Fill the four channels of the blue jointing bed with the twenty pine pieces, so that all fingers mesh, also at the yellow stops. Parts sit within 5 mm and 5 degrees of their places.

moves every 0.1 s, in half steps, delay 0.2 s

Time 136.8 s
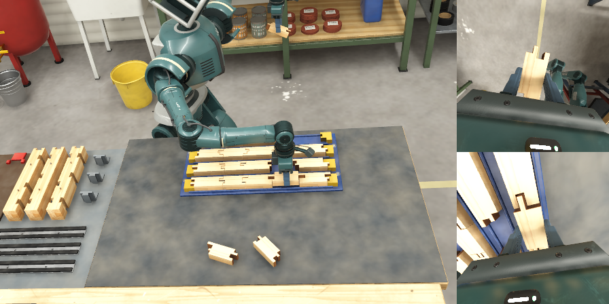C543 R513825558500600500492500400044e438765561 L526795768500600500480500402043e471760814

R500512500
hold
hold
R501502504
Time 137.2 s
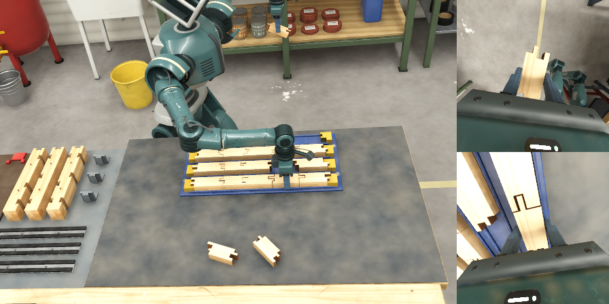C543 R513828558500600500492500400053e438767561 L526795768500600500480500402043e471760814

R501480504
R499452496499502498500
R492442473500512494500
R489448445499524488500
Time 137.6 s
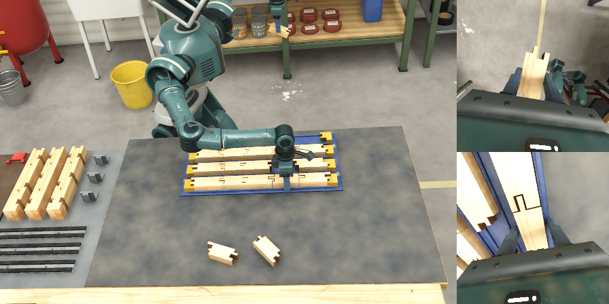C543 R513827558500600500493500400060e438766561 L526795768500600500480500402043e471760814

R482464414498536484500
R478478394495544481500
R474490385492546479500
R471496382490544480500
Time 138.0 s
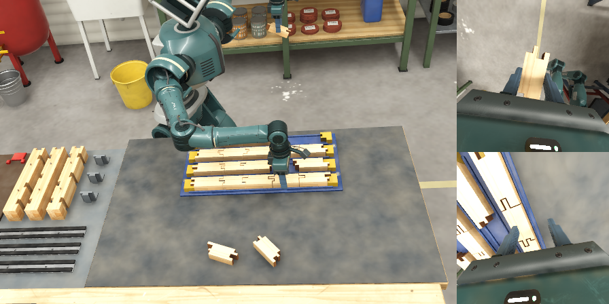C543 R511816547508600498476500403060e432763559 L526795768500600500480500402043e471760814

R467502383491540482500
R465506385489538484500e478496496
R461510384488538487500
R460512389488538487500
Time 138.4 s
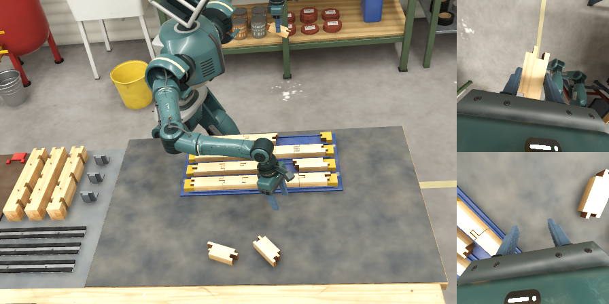C543 R505815522520597488446501416060e424763558 L526795768500600500480500402043e471760814

R461516399488534489500
R466520416489526491500
R475524441492518494500
R483522463495512497500
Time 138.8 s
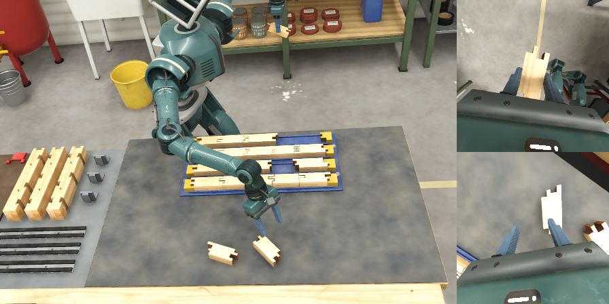C543 R496817498524593473425501434060e422764557 L526795768500600500480500402043e471761814

R494514485
hold
R502500501498500501500
hold
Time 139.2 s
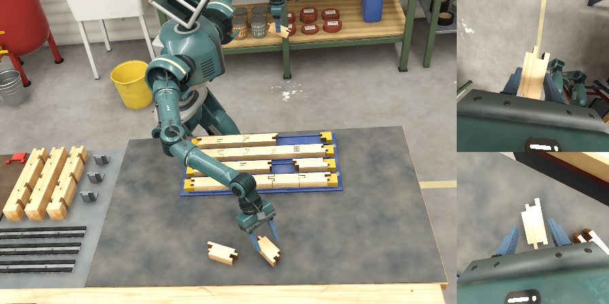C543 R492822488524592468418501442060e424766558 L526795768500600500480500402043e471761814

R500500500
hold
R499506498
R501514496
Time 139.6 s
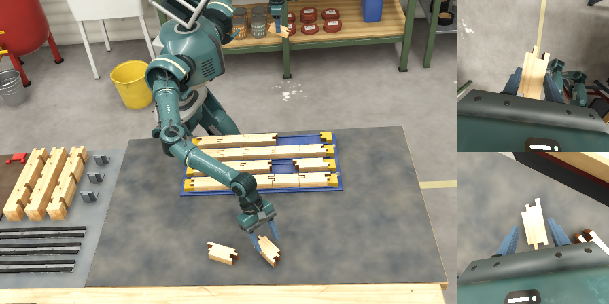C543 R492822489523591467418500442060e424766558 L526795768500600500480500402043e471761814

R503526497
R502534499
R500528500
R500516500500500500460
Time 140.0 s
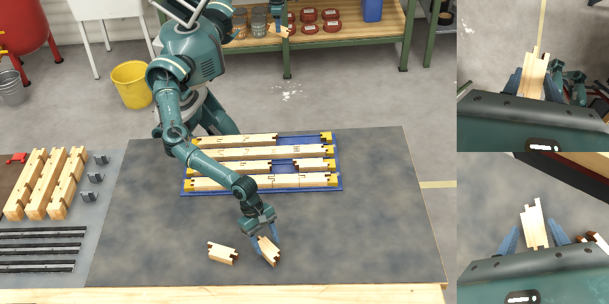C543 R492826488524591467418500442060e425767558 L526795768500600500480500402043e471761814

R500506500500500500460
R500502500500500500460
R500500500500500500460
R500500500500500500490
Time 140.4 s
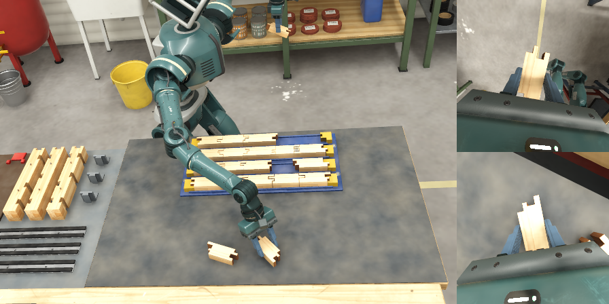C543 R492829488523591467418500442044e426769558 L526795768500600500480500402043e471761814

R500500500500500500490
R500496500500500500490
R500472500
R502444506500498500500
R509438533500490500500
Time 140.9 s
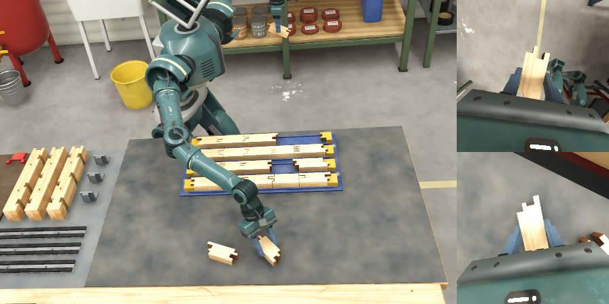C543 R492828488523591467418500442043e426769558 L526795768500600500480500402043e471761814

R519446567500480500500
R530460600500470500500
R534472621500464500500
R534480630502462499500
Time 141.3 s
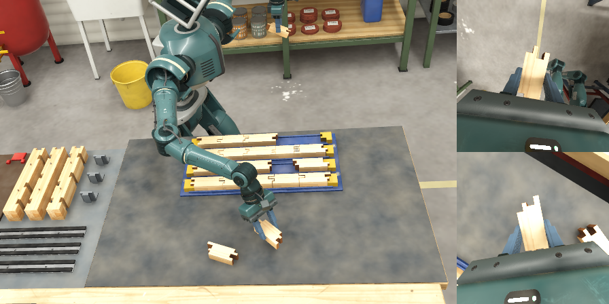C543 R495816498527591469425500434043e419764557 L526795768500600500480500402043e471761814

R533486632502462499500
R532490636502462499500e487492499
R530494637502462499500e494490500
R528496637502462499500
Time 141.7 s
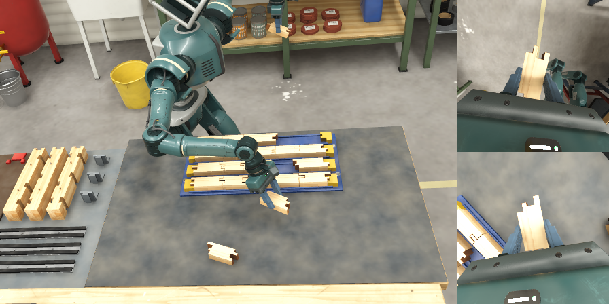C543 R503812526535591478446500416043e411763557 L526795768500600500480500402043e471761814

R525500634501462502500
R526500636501462502500
R523502633502462499500
R517506612502468499500
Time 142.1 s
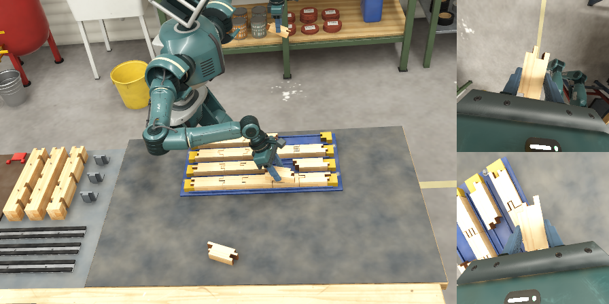C543 R509811556539591488472499404043e411762557 L526795768500600500480500402043e471760814

R510512580502478499500
R506524542500488500500
R502532516
R500526500
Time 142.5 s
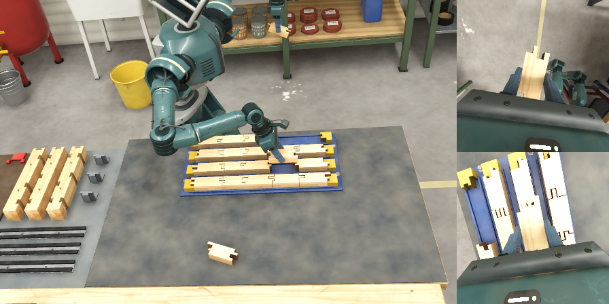C543 R512813577541591497493500400043e417763557 L526795768500600500480500402043e471760814

R499516498
hold
hold
hold
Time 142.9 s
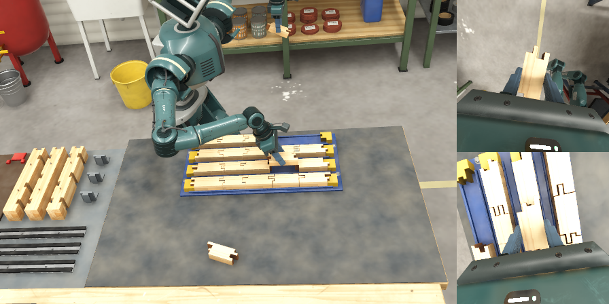C543 R512818578541591497494500400043e417765557 L526795768500600500480500402043e471760814

R501504496 L506504461499500498500
R501510496 L512508418498498494500
R501522496 L517510391498498492500
R499530498 L516510379497498490500
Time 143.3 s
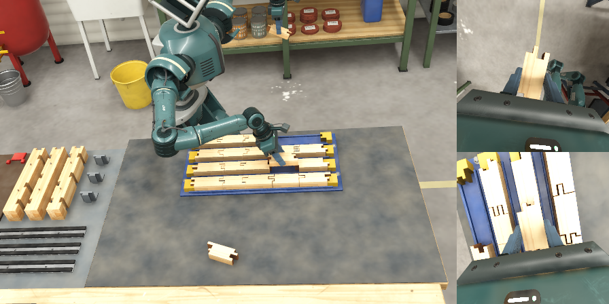C543 R512818577541591497493500400043e417765557 L527796762501600500480500402043e473760814

R500530500 L515512377497498490500
R500528500e500504500 L515512375497496490500
R500522500e500502500 L514512373497496490500
R500514500500500500516e500502500 L512512374497498490500
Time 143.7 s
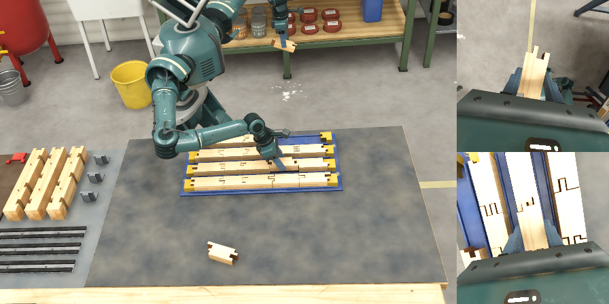C543 R512825577541591497493500400043e417767557 L530798736508600499482500402043e497758807

L508512375497498490500e607500395
L506512374497496490500e596496384
L504512374497496490500
R500496500 L500512375497498490500
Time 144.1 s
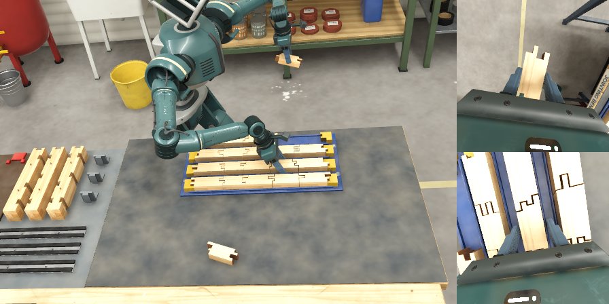C543 R512827577541591497493500400059e418767557 L532801708515599498485500401043e523759787

R500472500 L496512374497498490500
R496452495500504500500 L491512374497496490500
R481450464501524504500 L490512376497496490500
R462460432502546508500 L488512377497498490500e511496368
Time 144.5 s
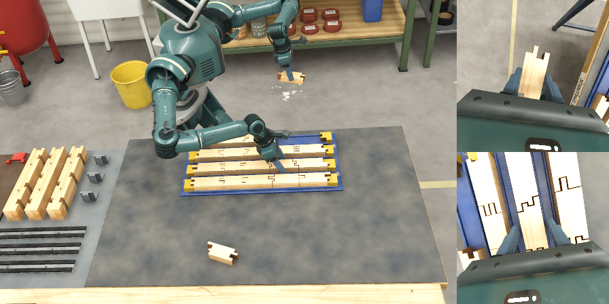C543 R512823577541591497493500400059e418767557 L532804680522597497487500401043e538759758

R442472404505564509500 L484514376499498490500e498496368
R428484393505576511500 L480514379499498488500e486500371
R418490394508584512500 L478514377497496488500e475502374
R415492404510586512500 L476512378497496490500e464500379
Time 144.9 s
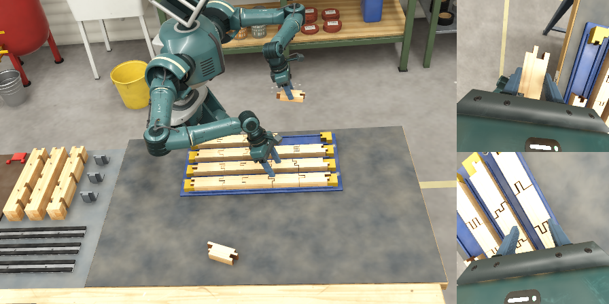C543 R502816561532594485456501410059e411763557 L528807653530595497489501401043e541759728

R413494414511586509500 L475514380499498490500
R417496426512586507500 L476516384499498490500
R422498437512586505500 L479516404498498492500
R428500443514586504500 L484516428498498494500
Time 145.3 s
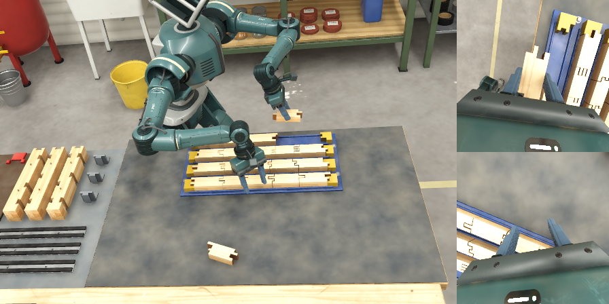C543 R484814541512597478411501455059e403761557 L522810627537593498492501400043e532759701

R436500450515586500500 L494524462499500496500
R443502454514586498500 L501532489
R453504457512586497500 L504528501
R463504456511586495500 L502516501
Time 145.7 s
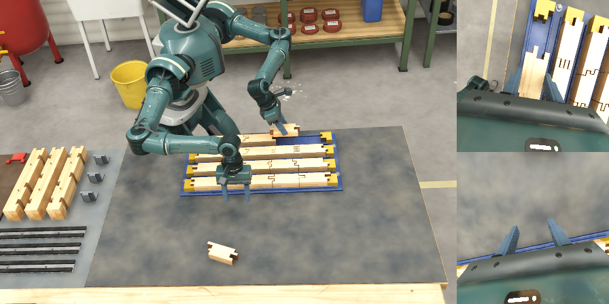C543 R468814528498599486402501520059e398761558 L518815614541591497492500400043e522761686

R470504452512586492500
R478506450510586491500
R484508444507586490500
R488508437507586488500e515498496
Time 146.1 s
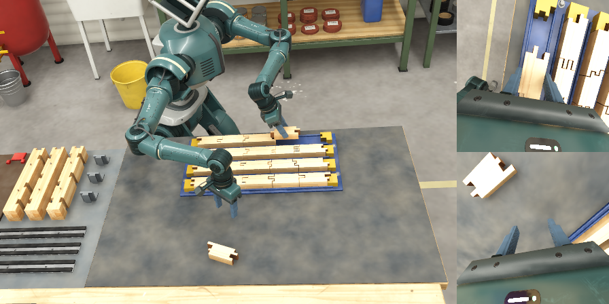C543 R460815518497600498435500576059e397761558 L519818614541591497492500400043e522763686

R490510428504586486500e522494496
R493510423500582485500e528502496
R492514421499576488500
R490518428497566490500
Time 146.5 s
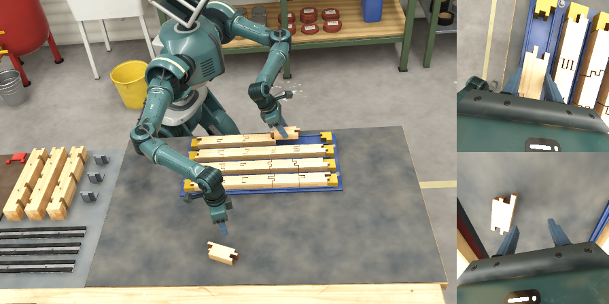C543 R458817504506600501494499600059e401761558 L519818614541591497492500400043e522763686

R492520444496550493500
R494522462496532495500
R496514480498516499500
hold
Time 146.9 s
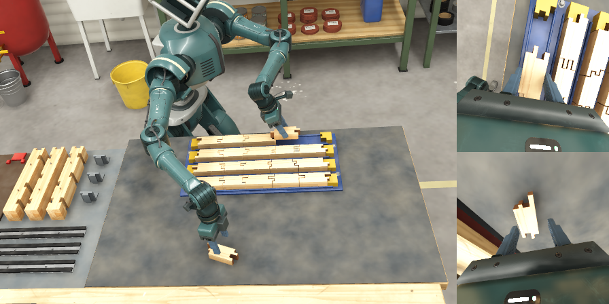C543 R456821490512599495538500592059e409763557 L519818614541591497492500400043e522763686

hold
hold
L502470501
L502436501
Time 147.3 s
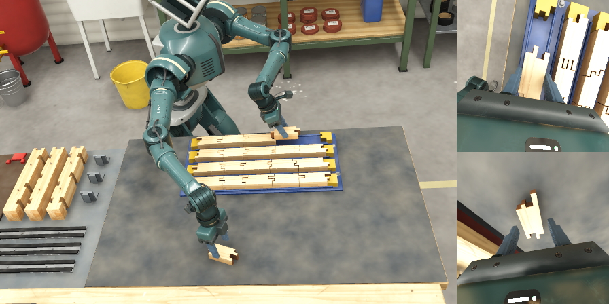C543 R456822489512599494542500591059e411764557 L519818614541591497492500400043e522763686

L502414499
L500414500
L500432500
L500456500
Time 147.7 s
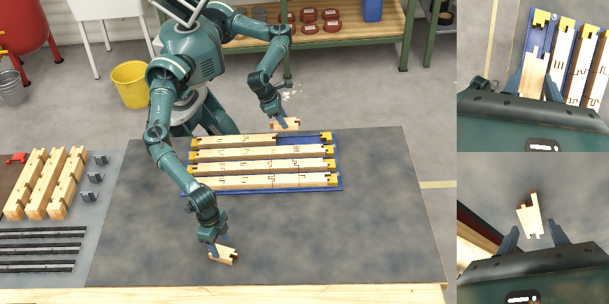C543 R456822489512599494542500591059e411764557 L519804614540591497492500400043e522757686

L500480500
hold
hold
L502532499
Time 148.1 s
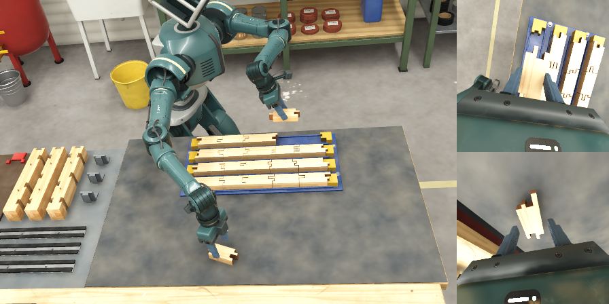C543 R456822489512599494542500591059e411764557 L519796614540591497492500400043e522752686

L506564498500498500500
L508576498
L505572496
L503558497
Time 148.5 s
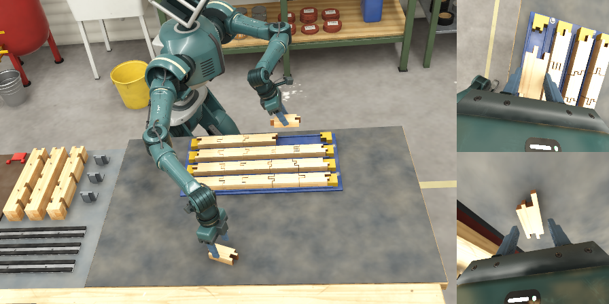C543 R456822489512599494542500591059e411764557 L520805614540591498493500400043e522755686

L502544499500498500500
R498508499 L502536499
R495516497500498500500 L500534500
R495528497 L498534501
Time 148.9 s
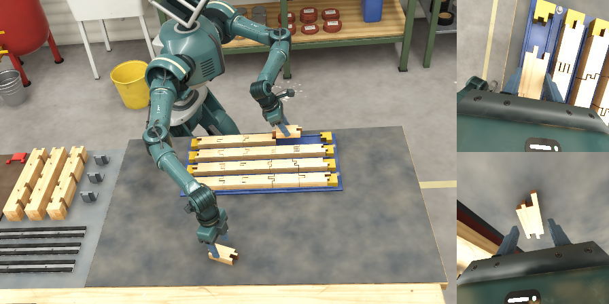C543 R456822489512599494542500591059e411764557 L521817613541591498494500400043e522762686

R499536498 L496532501
R500530500 L498524499
R500516500500500500460 L499514498498500501516
R500506500500500500460
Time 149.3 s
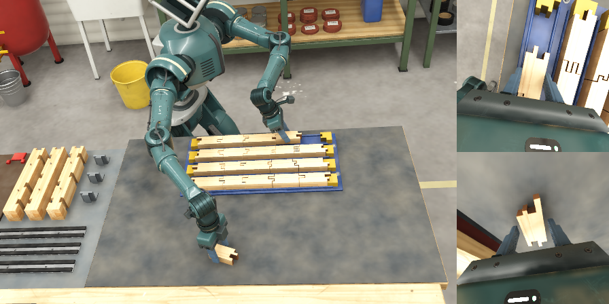C543 R455828488512599494541500591059e412766557 L520824613541591498494500400043e521766686

R502502499500500500460 L501504502500500500500
R500500500500500500460
R500500500500500500490
R500500500500500500490
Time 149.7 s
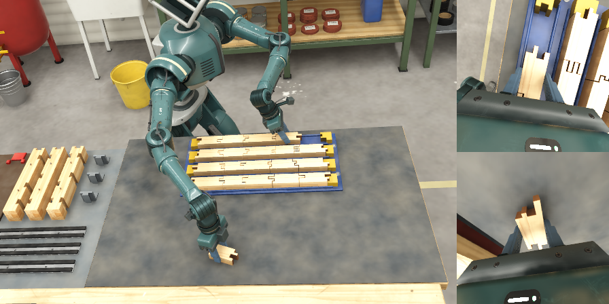C543 R455829488512599494541500591044e412767557 L520825613541591497494500400043e521766686

R500500500500500500490 L500500500
hold
R500496500 L498496501
R500472500 L498474501
R504446505500496500500 L502450506
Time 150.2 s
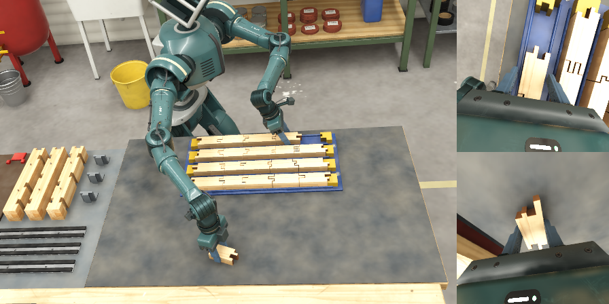C543 R455829488512599494541500591043e412767557 L520825613541591498494500400059e521767686

R523444531500480500500 L510444535501496502500
R546456560500460500500 L518450570500494506500
R562470586500442500500 L524460601500490508500
R570478601502432499500 L526466622501488510500
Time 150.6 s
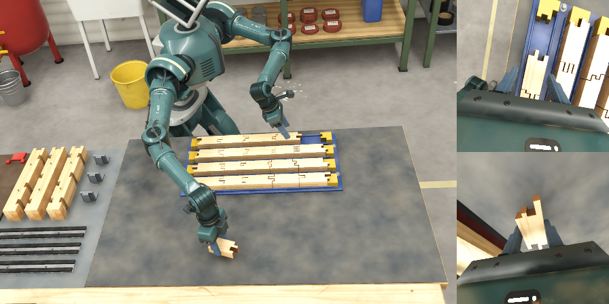C543 R457821491513599495535500594043e409764557 L521817616540591498495500400059e524762688

R574484608502426499500e496500501 L526470628501488510500e552480616
R575486612500424500500e504496501 L527474632501488510500e542466625
R573488612500424500500e516494500 L523478633501488510500e531474631
R572490615502422499500 L520478636501486510500e519488634
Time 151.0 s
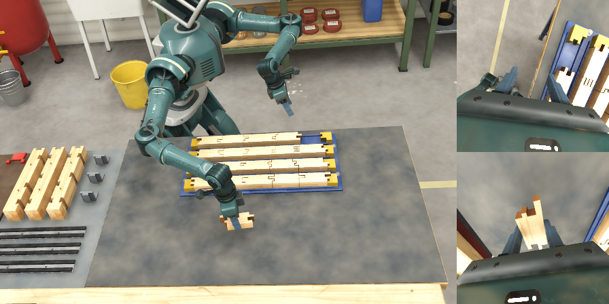C543 R472815512514599502487500599043e405763557 L526808641534594500503499400059e536759710

R568494614502420499500 L517480634501486512500e505494636
R567494612500420500500e548502499 L515480633501486512500
R564492611500418500500 L510480632499486511500
R564494611500416500500 L506482633499486511500
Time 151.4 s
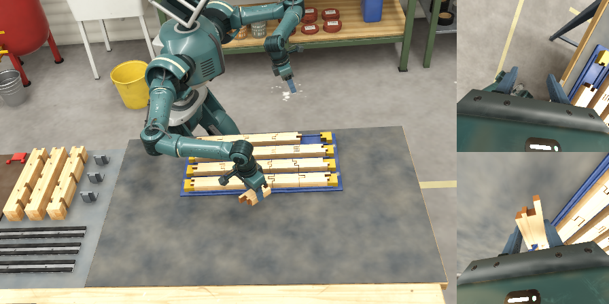C543 R487813537510599509433500574043e410762557 L531804670527596503513499401059e541755740

R564496611500416500500 L503486634499488511500
R565496606500416500500 L501486635499488511500
R564496602500416500500 L494486635499486511500
R563498599500416500500 L492486635499486511500
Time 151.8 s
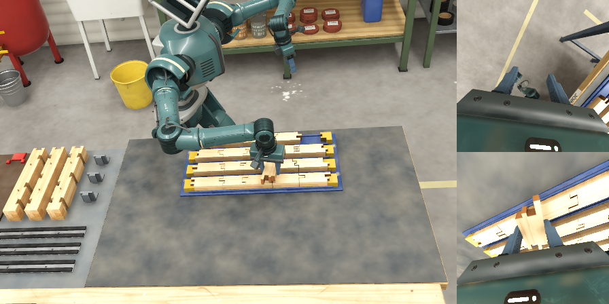C543 R502812561503599513402500520043e425763558 L533799699519598503522499403059e533755771

R565498596500414500500 L488488634499486511500
R565498592500414500500 L486490633499488511500
R569500589499416498500 L484490633499488511500
R570502586501416498500 L483492632498486509500
